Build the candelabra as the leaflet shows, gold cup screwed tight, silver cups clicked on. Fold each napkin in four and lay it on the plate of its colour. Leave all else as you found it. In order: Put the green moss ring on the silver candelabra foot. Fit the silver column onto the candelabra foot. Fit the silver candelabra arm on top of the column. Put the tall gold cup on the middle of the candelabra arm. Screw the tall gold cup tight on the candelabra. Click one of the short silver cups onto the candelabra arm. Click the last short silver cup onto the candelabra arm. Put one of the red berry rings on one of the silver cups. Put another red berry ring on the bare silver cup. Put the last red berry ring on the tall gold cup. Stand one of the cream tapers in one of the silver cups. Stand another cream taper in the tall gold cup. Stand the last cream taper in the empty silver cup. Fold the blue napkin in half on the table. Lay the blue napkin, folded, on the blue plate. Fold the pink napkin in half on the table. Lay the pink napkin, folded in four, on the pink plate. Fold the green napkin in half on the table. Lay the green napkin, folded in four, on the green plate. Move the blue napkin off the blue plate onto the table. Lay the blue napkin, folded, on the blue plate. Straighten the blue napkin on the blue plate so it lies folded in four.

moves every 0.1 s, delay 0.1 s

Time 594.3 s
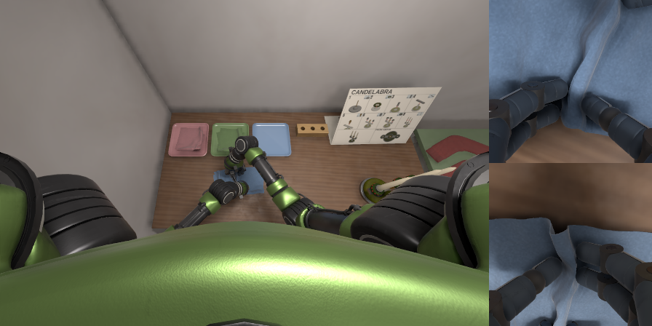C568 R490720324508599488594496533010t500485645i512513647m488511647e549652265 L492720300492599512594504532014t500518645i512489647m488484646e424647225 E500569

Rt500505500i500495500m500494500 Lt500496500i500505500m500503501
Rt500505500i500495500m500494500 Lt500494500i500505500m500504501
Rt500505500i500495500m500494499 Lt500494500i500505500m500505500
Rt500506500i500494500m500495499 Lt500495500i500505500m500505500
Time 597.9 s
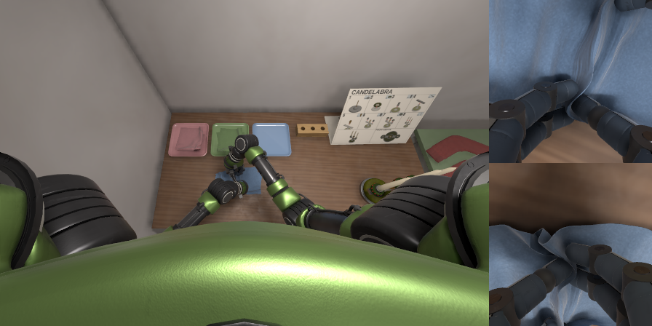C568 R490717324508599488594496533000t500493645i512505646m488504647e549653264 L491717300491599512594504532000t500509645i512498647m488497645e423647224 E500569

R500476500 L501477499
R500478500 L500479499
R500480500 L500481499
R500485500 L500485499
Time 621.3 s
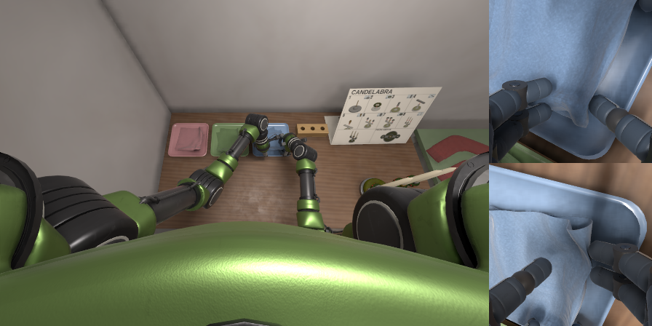C568 R549714361486595529529532410030t500476646i512523647m488523646e556653243 L524714360513594532528528408029t500523645i512477646m488478647e468644285 E500569

R500498494 L499498494t500493498i500506498
R500498494 L499499494t500506502i500496501m500495501
R499498494 L499498494i500494502
R499498494 L500498494
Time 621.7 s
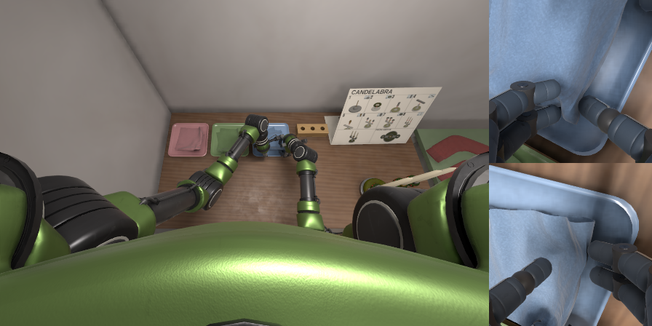C568 R549714359486595529529532410030t500476646i512522647m488523646e556653242 L524714359513594532528528408015t500516643i512483645m488485645e467645284 E500569

R499498494 L500498494
R499498494 L500498494
R500498494 L499498495
L499499496
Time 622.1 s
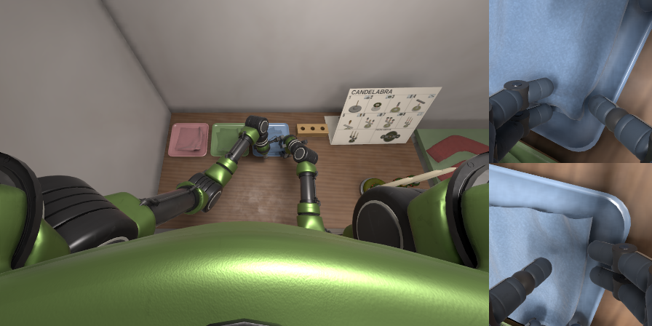C568 R549714358486595529529532410030t500476646i512522647m488523646e556653240 L524714357513594532528528408029t500523645i512478647m488478646e467645282 E500569

R500499497 L499499497
hold
R499499499
hold
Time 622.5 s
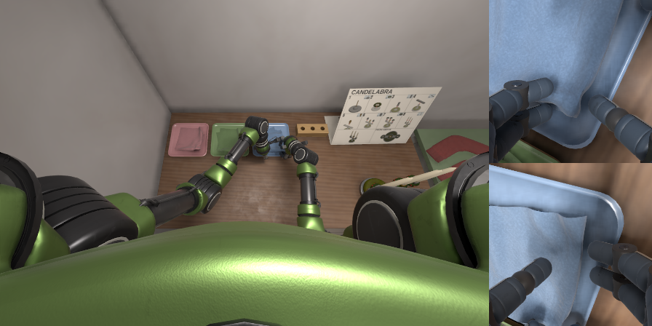C568 R549714356486595529529532410030t500476646i512522647m488523646e556653239 L524713356513594532528528408029t500524646i512478647m488478646e466646281 E500569

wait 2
Ri500501500 Lt500501500i500499500m500499500
R500497499t500491500i500509500m500509500 L500496498t500509500i500491500m500490500
R500493499t500483500i500518500m500517500 L499491498t500518500i500482500m500482500
R500487498t500476500i500525500m500525500 L499481497t500524500i500476500m500475500
R500481497t500473500i500528500m500527500 L497472496t500527500i500472500m500473500
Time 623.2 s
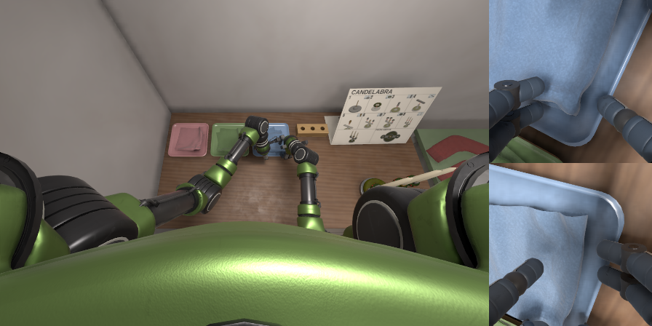C568 R549712356486595529529532410051t500465646i512533647m488533647e555653239 L524712356513594532529528408051t500535646i512467647m488467646e466646281 E500569

R500475495t500477500i500524500m500524500 L492466491t500523500i500476500m500476500
R500471493t500485499i500515499 L486466486500499500500
R498472488 L484474484498493500500
R497475483499499500500 L485484485497487499500
